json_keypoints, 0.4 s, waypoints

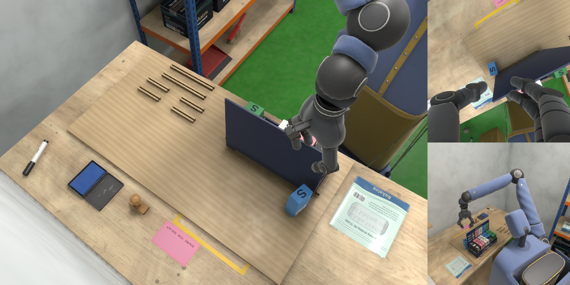R 632 131 1204, 0 -1 -100, -29 -96 1, 46, tips 0 -35 176, 15 33 178, -15 33 178. Base. Camera 1016 328 1916, -28 -43 -86, -80 60 -5
{"arm": {"points": [632.0, 131.9, 1323.6, 641.3, 162.3, 1203.3, 622.4, 99.6, 1203.8], "thumb": [0.0, -34.8, 176.4], "index": [15.2, 33.2, 178.2], "middle": [-15.2, 33.3, 177.6]}, "base": [0.0, 0.0, 0.000]}

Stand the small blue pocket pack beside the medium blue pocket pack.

{"arm": {"points": [640.5, 154.8, 1237.5, 640.9, 187.1, 1117.3, 641.7, 121.6, 1117.6], "thumb": [0.0, -34.4, 176.2], "index": [15.2, 32.9, 178.0], "middle": [-15.2, 32.7, 177.9]}, "base": [-0.1, 0.0, 0.000]}
